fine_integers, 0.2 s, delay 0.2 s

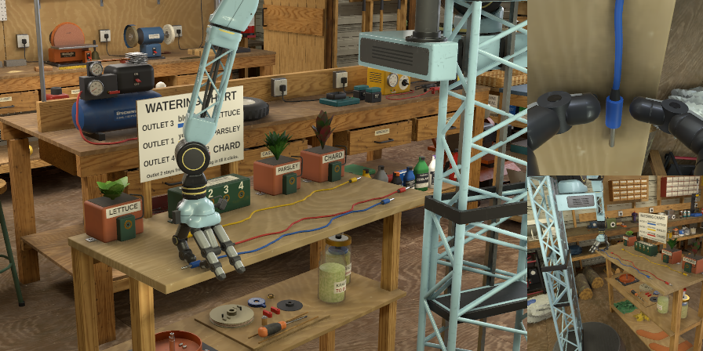R 238 636 5, -5 -1 -100, -94 -33 5, 25, tips 0 -25 158, 30 125 157, 0 23 160, -30 125 157. Base. Camera -1471 1230 735, 88 -40 -27, -41 -91 0
23785,63552,471,25289,-17995,-474,2468,0,-2502,15777,3034,12468,15706,0,2295,16022,-3034,12469,15705,0,0,0

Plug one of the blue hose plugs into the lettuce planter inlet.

23787,63563,468,25289,-17993,-479,1263,0,-1910,15776,3034,12463,15716,0,1586,16023,-3034,12463,15716,27,0,3
